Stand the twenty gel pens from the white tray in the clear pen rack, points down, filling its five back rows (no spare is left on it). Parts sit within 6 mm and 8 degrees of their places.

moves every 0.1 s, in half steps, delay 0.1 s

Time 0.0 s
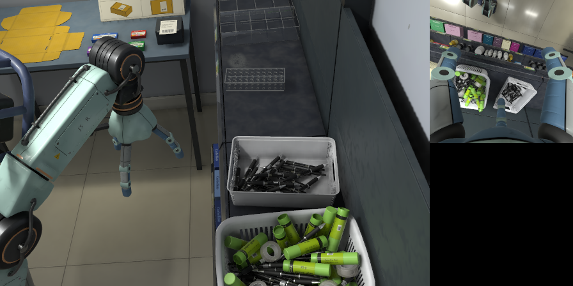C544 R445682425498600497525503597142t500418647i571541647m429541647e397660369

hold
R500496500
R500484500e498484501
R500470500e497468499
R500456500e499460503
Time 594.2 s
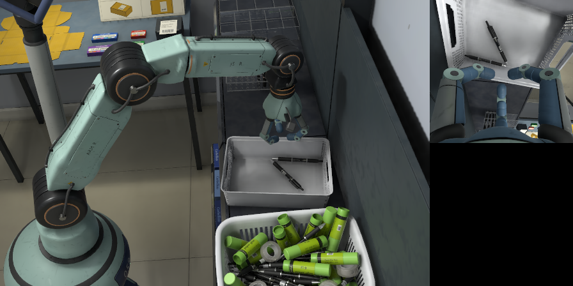C544 R524722478500600500408500540023t500480632i517510632m483510632e444644450

R519574472500510500500t500499500i501500500m499500500
R519586470500510500500t500502499i497498499m503498499
R519584472500510498500t500500501i501500501m499500501
R512576479500508498500
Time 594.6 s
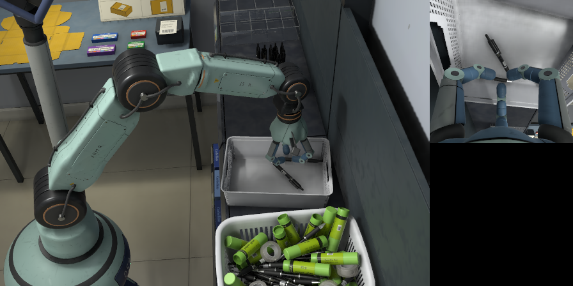C544 R529740471500600500411500546020t500481632i515509631m485509631e450649449

R507564487
R503546492
R500532498
R500518500
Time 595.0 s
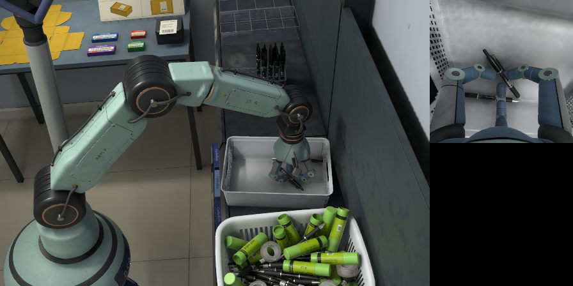C544 R530751470500600500412500548022t500481633i517509632m483510632e453652449

R500510500
R500504500
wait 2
Rt500505500i496498500m504498500
hold
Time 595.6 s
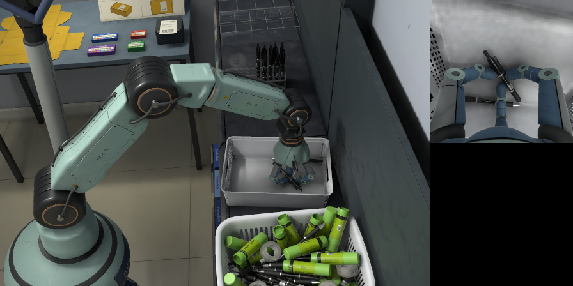C544 R530752470500600500412500548022t500481633i517509632m483510632e454652449

Rt500505500
Rt500499500i500501500m504498500
Rm504498500
Rm504498500
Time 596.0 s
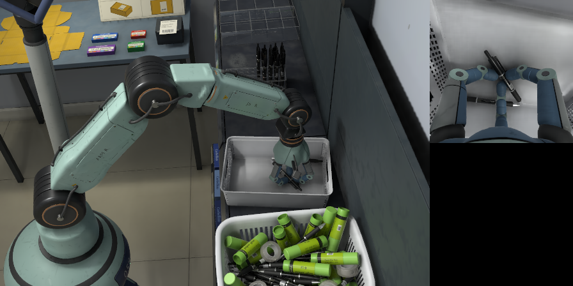C544 R530752470500600500412500548015t500485633i515509633m487507633e454652449

Rm502499500
Rt500503499i496498498m503499498
Rt500506497i493496496m505497496
Rt500507496i490494494m508496494
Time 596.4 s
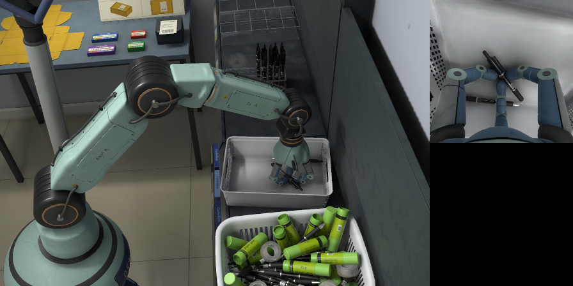C544 R530752470500600500412500548014t500485632i515509632m490506632e454652449

hold
Rt500504498
Ri490494494m506499497
hold
